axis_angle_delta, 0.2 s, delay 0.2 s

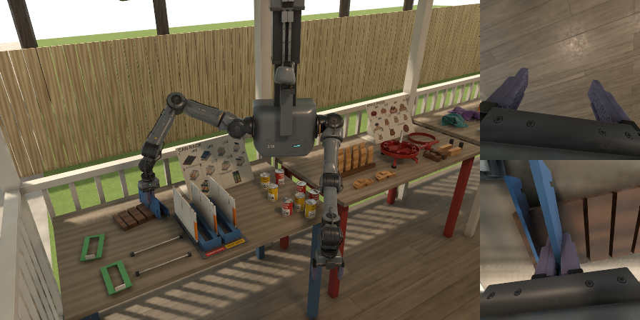R 240 -703 879, 4 -5 -100, 65 -76 7, 10. L 675 126 775, 0 0 -100, 0 100 0, 94. Base. Camera 1784 -166 1872, -89 -4 -44, -2 100 -4

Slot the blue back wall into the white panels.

right position: 0.0 1.4 6.0; rotation: 0.03 -0.01 -1.00 6.2; gripper: 0.0
left position: 0.0 0.0 0.0
base: 0.0 0.0 0.0
